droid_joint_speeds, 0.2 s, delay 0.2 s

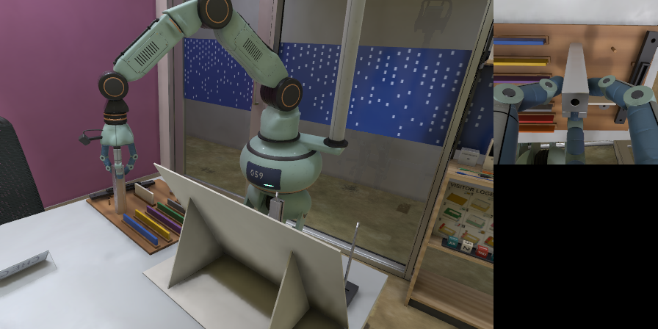R joints 28 39 89 5 46 98, 475 -267 142, -1 0 -100, -64 -77 0, 17, tips 0 -19 146, 14 10 145, -11 6 144. Torso joints 282. Base. Camera 994 461 491, -82 -47 -34, -52 85 7

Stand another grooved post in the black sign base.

[0.01, -0.10, -0.01, -0.01, 0.10, 0.00, 0.99, 0.000, 0.000, 0.000, 0.003, -0.009, 0.001, 0.000, 0.000, 0.000, 0.000, 0.000, 0.000, 0.00]
